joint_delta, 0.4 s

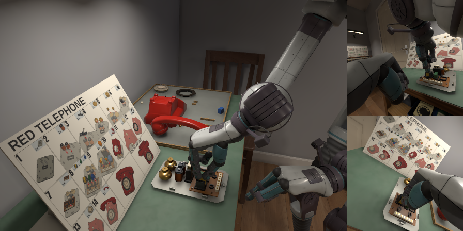R joints 43 3 -45 99 -21 -108 73, 661 39 57, 6 -4 -100, 78 -63 7, 0, tips 20 49 152, 25 69 156, 9 54 90. L joints -2 14 -8 121 -4 -23 42, 575 148 45, 61 -37 -70, -79 -24 -57, 0, tips 29 -54 100, 26 -59 153, 8 -54 93. Torso joints 524. Base. Camera 924 523 503, -31 -84 -44, -94 34 1

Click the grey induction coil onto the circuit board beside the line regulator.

R506505495496507498504501t501502499i501494497m500499497 L506501500502501496500500t500498500i499499500m500500500 T498 B500500500
